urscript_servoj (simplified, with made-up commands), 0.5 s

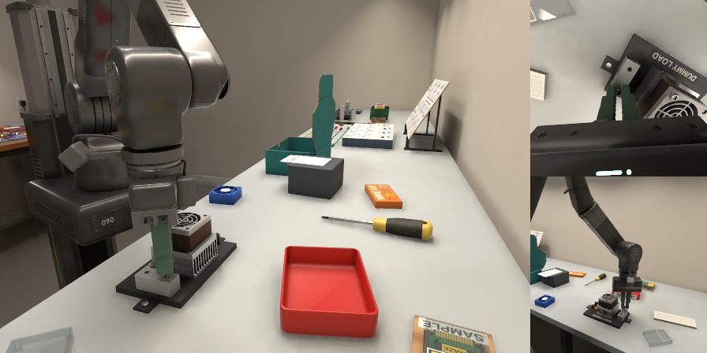R joints 12 41 94 0 45 -63, 501 -157 857, 0 0 -100, -78 62 0, 8. Torso joints 438. Camera 853 -383 1089, -60 75 -29, 78 62 -1
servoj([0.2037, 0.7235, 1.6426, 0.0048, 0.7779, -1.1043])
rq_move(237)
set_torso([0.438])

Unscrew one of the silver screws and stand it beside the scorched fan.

servoj([0.2024, 0.7230, 1.6432, 0.0054, 0.7779, -1.1033])
rq_move(202)
